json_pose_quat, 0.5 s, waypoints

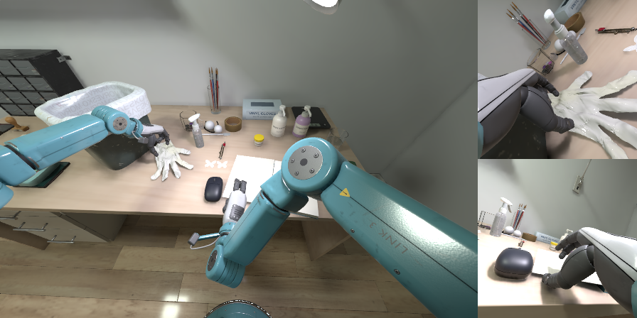R 484 35 770, 73 15 -66, 66 -41 63, 54, tips 17 18 124, 21 94 126, 4 81 125. L 677 339 798, 1 3 -100, -96 28 0, 37, tips 15 -11 125, 16 -83 125, 6 -44 75. Camera 200 3 1244, 69 2 -72, 3 -100 0
{"right": {"position": [0.484, 0.035, 0.770], "rotation": [0.159, 0.749, 0.521, 0.377], "gripper": 0.054, "thumb": [0.017, 0.018, 0.124], "index": [0.021, 0.094, 0.126], "middle": [0.004, 0.081, 0.125]}, "left": {"position": [0.677, 0.339, 0.798], "rotation": [0.012, -0.600, 0.800, 0.008], "gripper": 0.037, "thumb": [0.015, -0.011, 0.125], "index": [0.016, -0.083, 0.125], "middle": [0.006, -0.044, 0.075]}}

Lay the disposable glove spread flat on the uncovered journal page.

{"right": {"position": [0.485, 0.035, 0.769], "rotation": [0.156, 0.751, 0.519, 0.378], "gripper": 0.059, "thumb": [0.015, 0.013, 0.125], "middle": [0.004, 0.080, 0.125]}, "left": {"position": [0.687, 0.333, 0.754], "rotation": [0.014, -0.594, 0.804, 0.005], "thumb": [0.015, -0.012, 0.124], "middle": [0.007, -0.044, 0.074]}}
